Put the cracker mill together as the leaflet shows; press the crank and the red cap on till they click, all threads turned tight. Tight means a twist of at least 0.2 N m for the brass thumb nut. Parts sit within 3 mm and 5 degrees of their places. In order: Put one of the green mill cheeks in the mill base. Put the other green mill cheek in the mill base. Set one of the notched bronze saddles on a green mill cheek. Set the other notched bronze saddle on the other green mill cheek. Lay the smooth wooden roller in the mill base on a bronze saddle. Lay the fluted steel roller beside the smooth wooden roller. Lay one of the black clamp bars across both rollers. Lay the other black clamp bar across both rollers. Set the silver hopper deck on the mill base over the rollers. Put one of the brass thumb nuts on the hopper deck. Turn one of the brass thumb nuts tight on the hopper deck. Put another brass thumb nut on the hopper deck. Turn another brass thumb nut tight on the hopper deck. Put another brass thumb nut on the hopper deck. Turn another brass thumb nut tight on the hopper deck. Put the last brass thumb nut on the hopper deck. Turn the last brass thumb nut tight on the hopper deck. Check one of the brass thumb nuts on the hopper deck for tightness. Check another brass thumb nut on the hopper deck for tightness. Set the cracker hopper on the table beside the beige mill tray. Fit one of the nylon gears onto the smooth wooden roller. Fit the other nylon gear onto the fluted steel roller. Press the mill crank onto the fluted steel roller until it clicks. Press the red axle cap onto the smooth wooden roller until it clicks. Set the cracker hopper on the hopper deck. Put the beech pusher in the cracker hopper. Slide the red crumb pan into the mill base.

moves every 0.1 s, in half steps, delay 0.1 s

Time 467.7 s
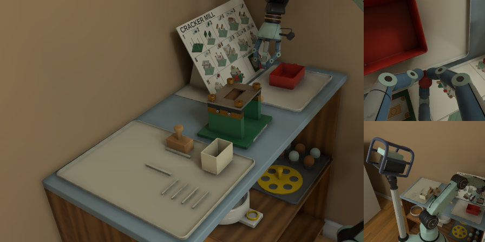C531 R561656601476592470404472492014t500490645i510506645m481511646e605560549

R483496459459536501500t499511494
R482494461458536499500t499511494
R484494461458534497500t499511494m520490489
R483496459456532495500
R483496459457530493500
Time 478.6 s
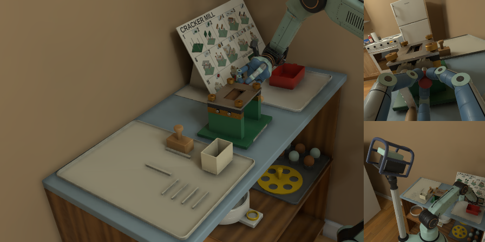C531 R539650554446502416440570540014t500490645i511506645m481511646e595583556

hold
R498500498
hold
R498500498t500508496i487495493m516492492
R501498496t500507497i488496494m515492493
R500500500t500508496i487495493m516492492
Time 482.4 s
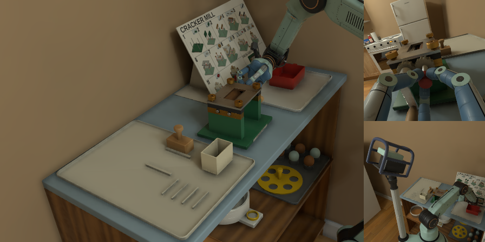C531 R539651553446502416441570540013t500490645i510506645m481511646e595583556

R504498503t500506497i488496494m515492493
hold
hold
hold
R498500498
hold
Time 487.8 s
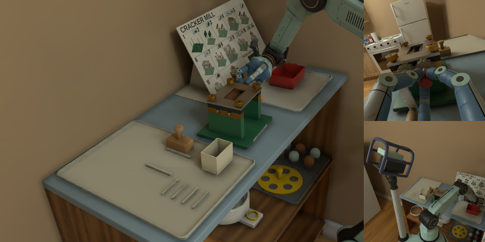C531 R539650553446502416441570540014t500490646i510506646m481512646e595582555

R498498498
R501498496i486496493m516492492
R500500498t500509495i485495491m518491491
Rt500510494i483493490m520489489
Rt500509495i484494491m519490490
Rt500506497i488496494m516492493
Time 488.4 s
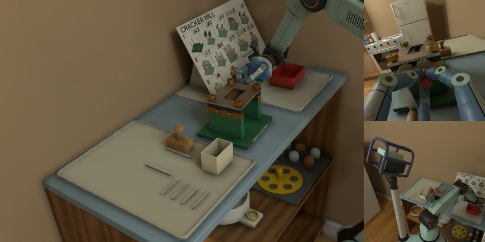C531 R539649553446502416441570540013t500490645i510506645m481511646e595582555

hold
hold
R498500498
R499500496
R497500493
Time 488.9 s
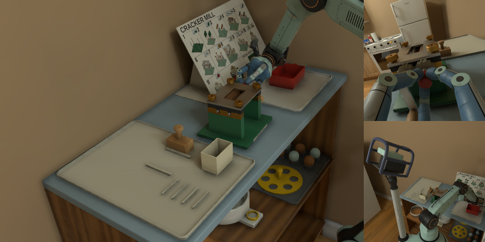C531 R539649553446502416440570540014t500490646i510506645m481511646e595582555

R495500493t500508496i486496493m516492492
R493500491t500507497i487497494
R493500491
R495502491
R495502493
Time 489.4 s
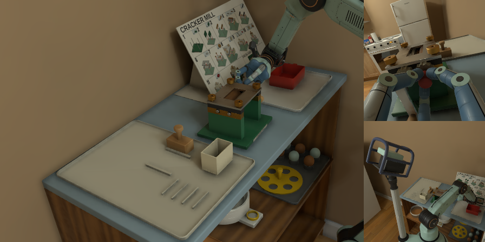C531 R537649550446502416440570540014t500489646i511506646m481511646e594581554

R495500493t500508496i486496493
R493500491t500510495i484495491m518491491
R494500489t500511494i483494490m520490490
R492502488i482493490m521490489
R492502488t500511494
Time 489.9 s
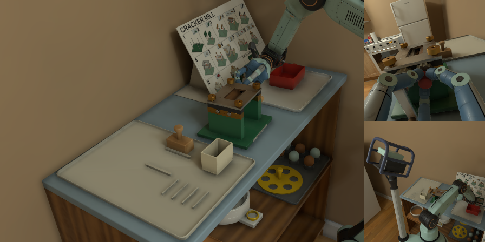C531 R537649549446502416441570540013t500490646i510505645m481511645e593581554

Ri482494490m520490489
R498500498
hold
hold
hold
hold
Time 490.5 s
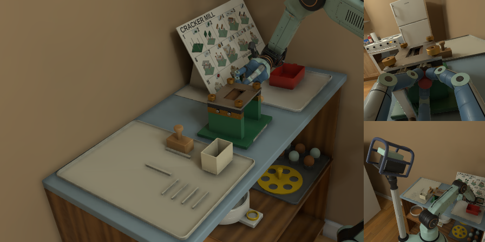C531 R537649550446502416441570540013t500490645i510505645m481511645e593581554

hold
R500502500
R502502502
R503502505
R505502507
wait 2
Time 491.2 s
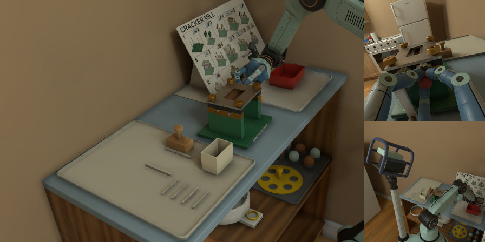C531 R537649550446502416440570540013t500490646i510505645m481511645e594581554

hold
R503502505
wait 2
R500502502
R498502498
R498502498
hold
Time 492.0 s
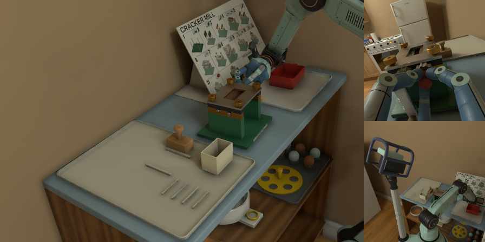C531 R537649550446502416440570540013t500490646i510505645m481511645e594581554

hold
hold
R500500500
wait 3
Rt500507496i489496494m512494494
Rt500501499i498499499m502499499
Rt500498500i501501500m499501500
Rt500496500i503502500m497502500
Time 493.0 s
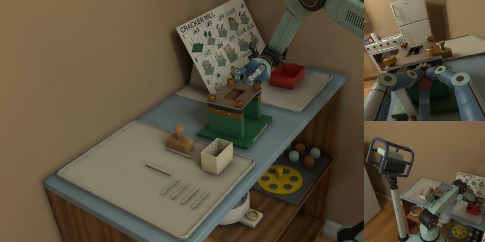C531 R537649550446502416441570540015t500489646i511506646m480512646e594581554

Rt500492500i506504500m496502500
Rt500491500i507505500m495503500
Rt500494501i505504501m499501501
Rm503498501
Rm506497501
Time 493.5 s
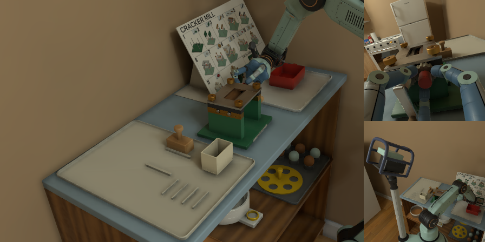C531 R537649550446502416441570540031t500479646i518511646m476514646e594581554

hold
hold
hold
Rm501499499
hold
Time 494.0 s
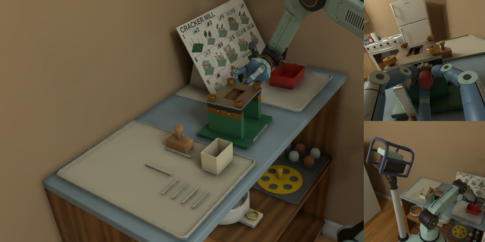C531 R537649550446502416441570540028t500479647i519511646m480512647e594581554

R500500502t500490500i508505500m493504499
R503500507t500478500i519511500m480511499
R510500516t500474500i523513500m475514499
R516498525m483510500
R521490530
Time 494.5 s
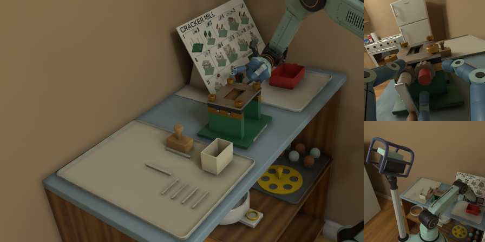C531 R538649553446502416441570540073t500455647i537522647m461523646e595582555

R519470532
R514450525
R508430512504500499500
R499422494511500498500
R490432474516500499500
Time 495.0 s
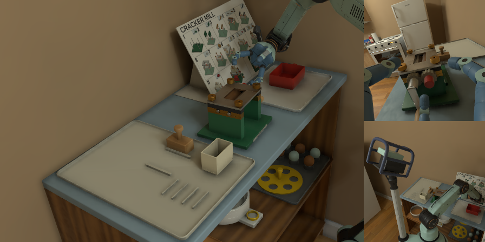C531 R542634558446506416441569543083t500450647i543525646m457525646e600571553

R481452456525498498500
R475472443535496496500
R470486434541496495500
R468492428544494493500
R468496428544492491500
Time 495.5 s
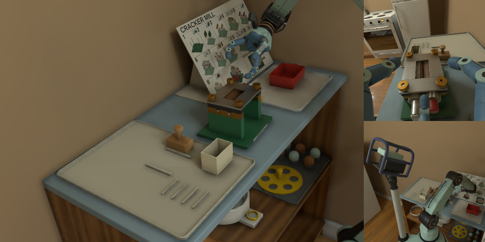C531 R535628542449535421442554561084t500450647i543525646m457525646e599549535

R468496428544492491500
R468496426544490491500
R468494426542488491500
R466494425542488491500
R466496425542488489500
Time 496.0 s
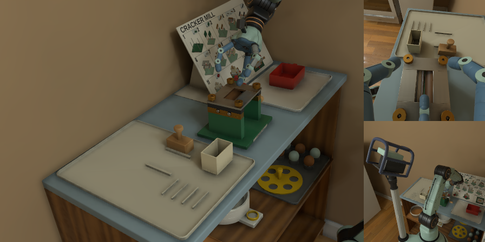C531 R526628522461568438439531573084t500450647i543525646m457525646e600534512

R468498428540486489500
R468498428540484489500
R466496425540484489500
R466496423539484486500
R466498425537484484500
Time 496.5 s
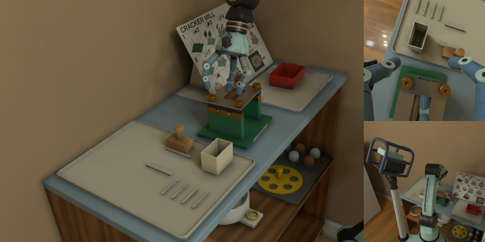C531 R518628502478591465431511572084t500450647i543525646m456525646e601528495

R466498427537482484500m501500500
R466502427537482484500
R469510430533484485500
R475526441527486486500
R483548459520490489500
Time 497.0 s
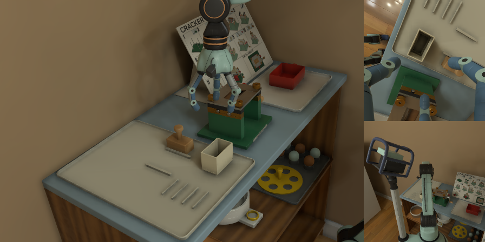C531 R510631483496600494421500561083t500450647i543525646m457525646e591533484

R488566474513494492500
R494574485
R497566495
R500546500
R502528500
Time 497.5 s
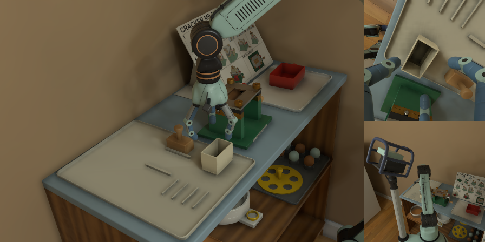C531 R508648480500600500420500559083t500450647i543525646m457525646e581540482

hold
hold
hold
hold
R500506500
R500512500
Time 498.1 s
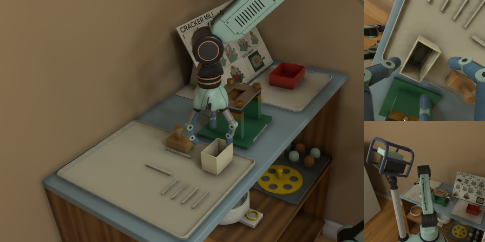C531 R508649480499600500420500559083t500450647i543525646m457525646e581541482

R500522498502500498500
R502528498
R500530498
R500530498
R500526500
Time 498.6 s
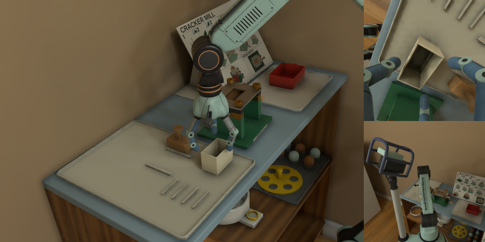C531 R508656479500600501420500559083t500450647i543525646m457525646e577544481

R502522500
R500516500
R500508500
R500504500
hold
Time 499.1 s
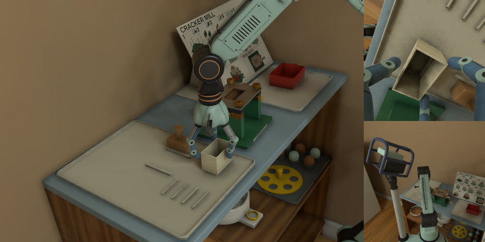C531 R508661479500600501420500559083t500450647i543525646m457525646e576545481

hold
hold
Rt500505500i496497500m504497500
hold
Rt500505500i496498500m504497500
Rt500505500i496498500m504497500
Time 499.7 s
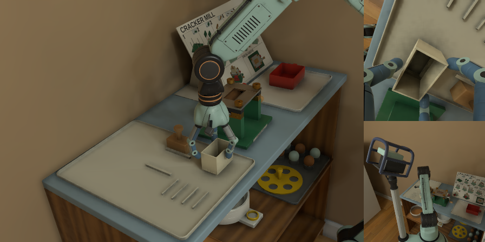C531 R508661479500600501420500559075t500455647i540522646m461523646e576545481

Rt500505500i496498500m504497500
Rt500505500i496498500m504498500
Rt500500499i496497500m501500500
Rt500499500i496497500m499500500
Ri496497500m499500500
Rt500506499i497498499m505497499
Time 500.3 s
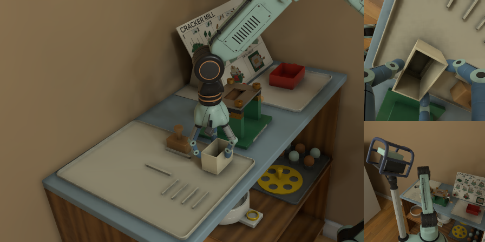C531 R508661479500600501420500559068t500456647i534520647m463522647e576545481

Rt500511498i493495498m511493498
Rt500514497i489492496m515491496
Ri489491497m511492497
Rt500515497i490490497m507492498
Ri494491498m504491498
Rt500514497i495490498m503490499
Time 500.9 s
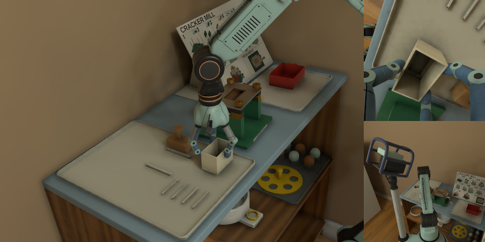C531 R508661479500600501420500559057t500459647i528519645m472520645e576545481

hold
R500498500
R500494500i496489498m503490498
R500484500
R500474500i497488498m502489498
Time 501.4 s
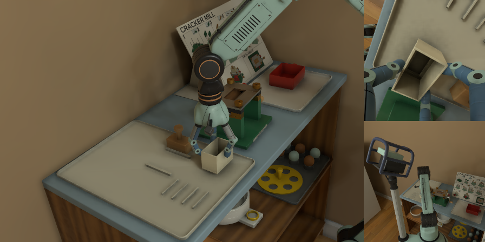C531 R508660479500600501420500559057t500458647i528519645m472519646e576545481

R500466500
R500462500
R500466500i498489498m501490498
R500474500
R500484500
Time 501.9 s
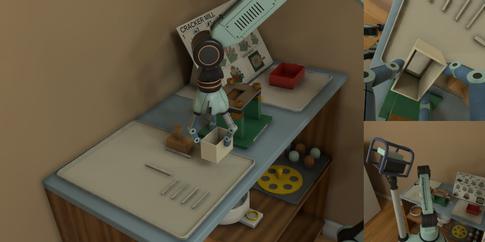C531 R508651479500600501420500559057t500457647i528518645m471518646e580541481

hold
hold
hold
R501488504
R502472511
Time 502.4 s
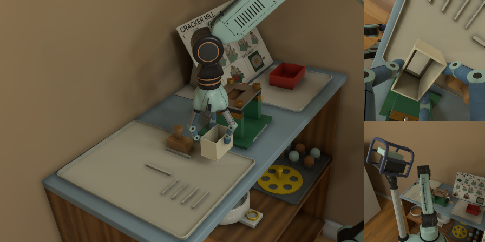C531 R508648480500600501420500559057t500457647i528518645m471518645e581540482

R507450519
R510434528500498500500
R513422541500498498500
R517420556500498498500
R522430573500498498500
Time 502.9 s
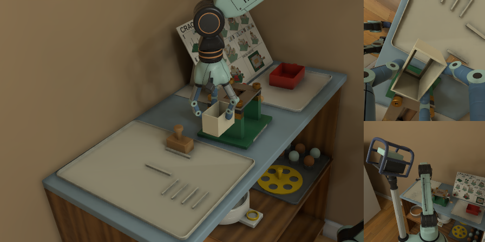C531 R511630489500600500419500558057t500457647i528518645m471518645e590533485

R528448586500496498500
R531472594499496496500
R533488605
R531500603500498498500
R530506590500496498500
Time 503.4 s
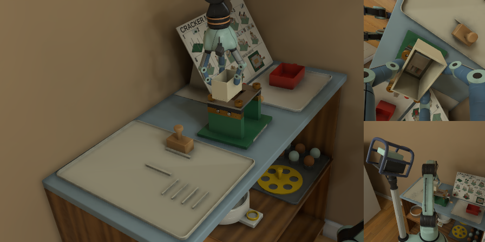C531 R520623515502600499417502556057t500457647i528518645m471518645e596530493

R525512571502496498500
R516514549502498498500
R508514528
R502512512
R502508502
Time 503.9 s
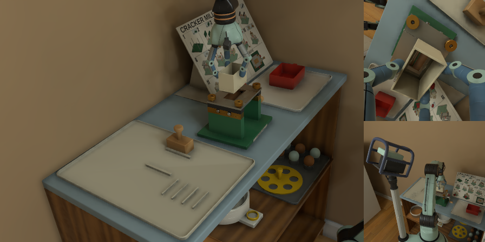C531 R524626528503600500416502554057t500457647i528518645m471518645e596531497

hold
hold
hold
R500502500
R502506498
R502508498
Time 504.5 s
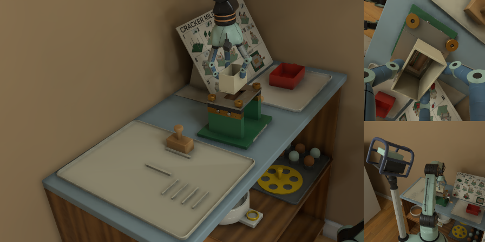C531 R524627528503600500416502554057t500457647i528518645m471518645e596531497

R502508498
R502510498500500502500
R502510498
R502508498
R502510498
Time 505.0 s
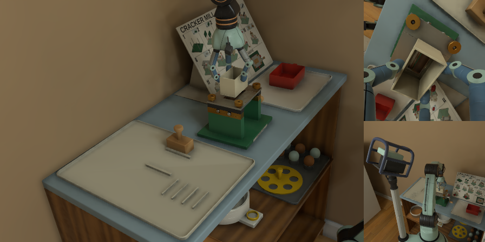C531 R525630527502600500416502554057t500457647i528518645m471518645e596531497

R500512500
R500512500
R500510500
R500510500
R500508500t500516496i499489498m500490499
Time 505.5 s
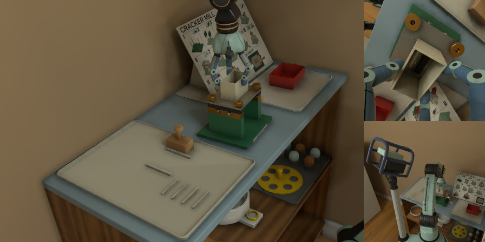C531 R525633527502600500416502554057t500457647i528518645m471517645e595532498

R500498500
hold
R500500500
hold
hold
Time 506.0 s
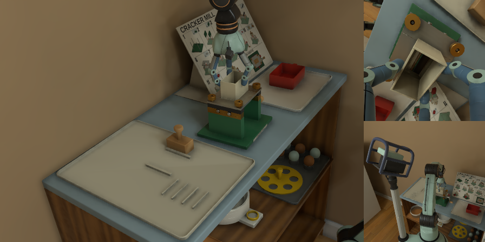C531 R525633527502600500416502554058t500456647i528518645m471518645e595532498

hold
Rt500509498i499495499m501496499
Rt500501500i500499500m500499500
Rt500498500i502501500m498501500
Rt500496500i504502500m496502500
Rt500493500i511505501m489506501
Ri512505501m488506501
Rt500499500i508504501m492504501
Rt500503500
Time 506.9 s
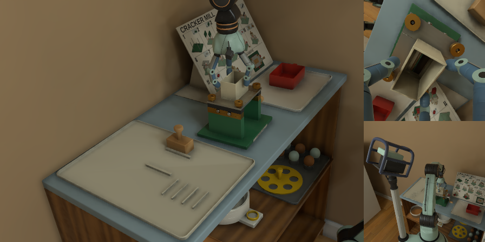C531 R525633527502600500416502554080t500449647i540523646m460524647e595532498

Rm499500500
Ri501500500
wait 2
R500494500
R500486500500498500500
R498474500
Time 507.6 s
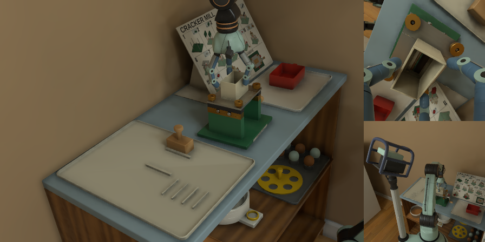C531 R525631527502600500416502554079t500452647i541524647m459524647e596532497

R494466497500494500500
R484466489500482500500
R469468481498470500500
R454480472498454500500
R439490465498438500500
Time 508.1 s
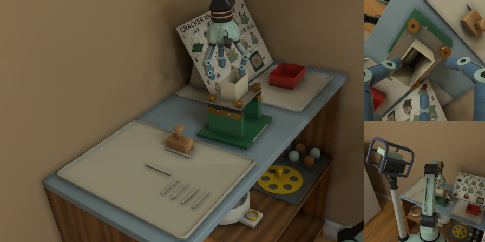C531 R518623523502600500405502532079t500452647i541524647m459524647e594532496

R432502458498430502500
R428512456500426502500
R427526453500424502500
R428538456498424502500
R430554458498426502500
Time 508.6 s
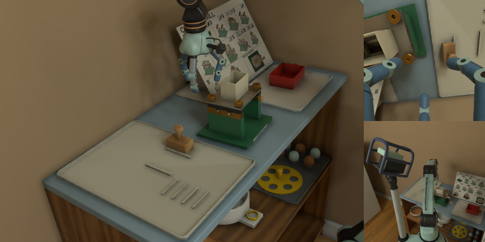C531 R499627511501600500407501463079t500452647i541524647m459524647e579543494

R434564459500428502500
R445564464500442502500
R458558473500454502500
R474540484500472502500
R487524494500486502500
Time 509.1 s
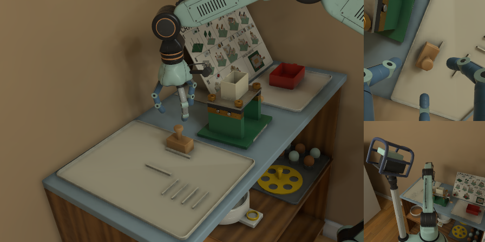C531 R485642503501600500435501424079t500452647i541524647m459524647e568556491

R496512499
R500504500
hold
hold
R500502500t500506500i495497500m505497500
Rt500512500i490494500m510494500
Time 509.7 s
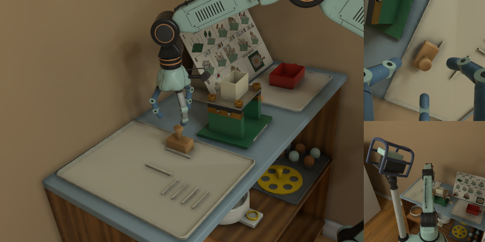C531 R484644502500600500438500421079t500452647i541524647m459524647e566558491

R500504500t500512500i490494500m510494500
R498508500t500512500i490494500m511494500
R498508500t500506500i495497500m505497500
R500508500t500505498i493496498m507496498
R500508498t500505500i496498500m504497500
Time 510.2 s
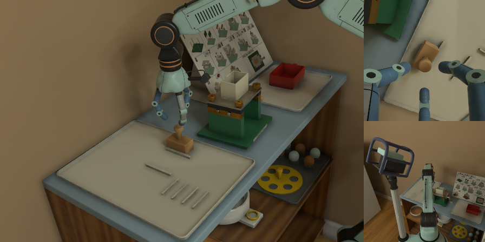C531 R484646502500600500438500421048t500468647i528516647m472516647e566559491

R498508498i496498500m504498500
R498510500t500502499i496498499m504498499
R500510500t500509497i488493496m512493496
R500510500t500503499i497498499m503498499
R500510500498500500500t500507498i493496497m507496497
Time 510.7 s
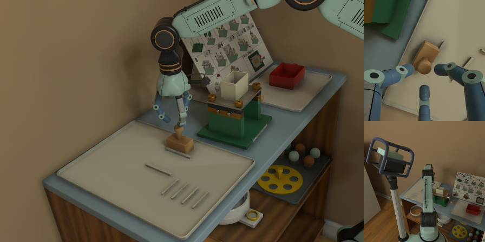C531 R484648502500600500438500421032t500475645i521512645m480512645e565560491

R500514500t500495502i506503502m494503502
R500520500t500495502i506503503
R500522500
R500524500
R500518500m499501501
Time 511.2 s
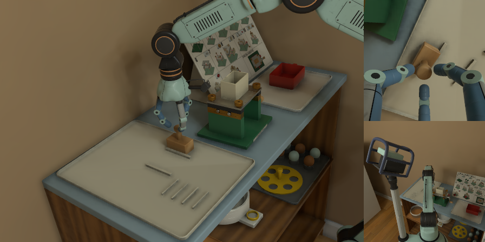C531 R484653502500600499438500421037t500473646i523513647m477513646e564562491

R500512500
R500506500
hold
hold
Rt500505500i495497500m505497500
hold
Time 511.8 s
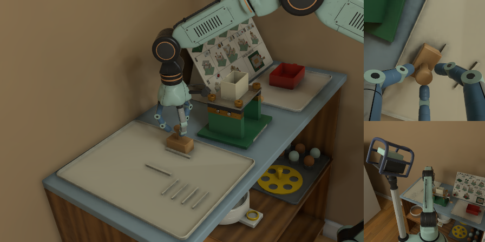C531 R484656502500600499438500421038t500473646i523513647m477514647e563563492

Rt500505500i495497500m505497500
Rt500505500i495497500m505497500
Rt500505500i495497500m505497500
Rt500499500i499500500m505497500
Rt500505497i492496496m507496496
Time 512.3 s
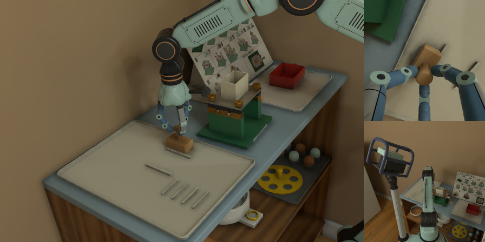C531 R484655502500600499438500421025t500479647i518510648m483510648e564563492

Rt500512495i485491492m514492492
Rt500512495i485491492
hold
hold
R500496500
R500490500
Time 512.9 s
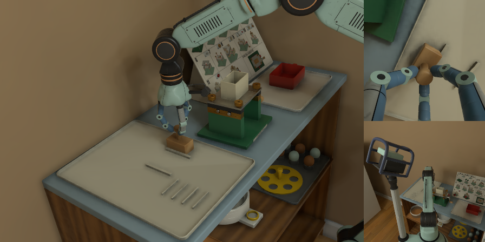C531 R484656502500600499438500421022t500480646i517510647m484509647e563563492

R500480500
R500470500
R500462500
R500460500t500512495i484490491m515492492
R500468500t500513494i482489490m516491490
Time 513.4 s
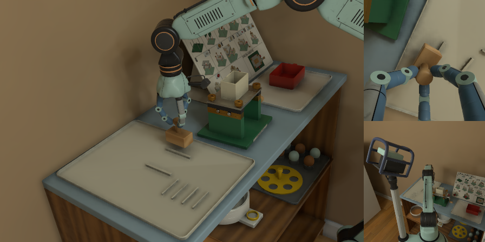C531 R484648502500600499438500421022t500480646i517509647m484509647e565560491

R500478500t500515493i480488488m518490489
hold
hold
R500500500
hold
R500496500500498500500
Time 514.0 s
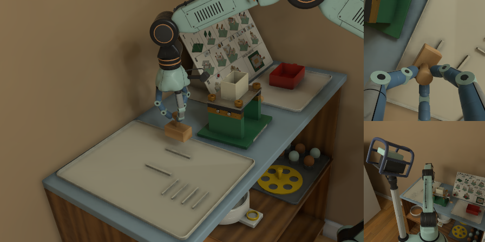C531 R484644502500600499438500421021t500480646i517509647m485509646e566559491

R506486503500494500500
R511470506500488500500
R522448512500476500500
R532426517502466500500
R541406523502456500500
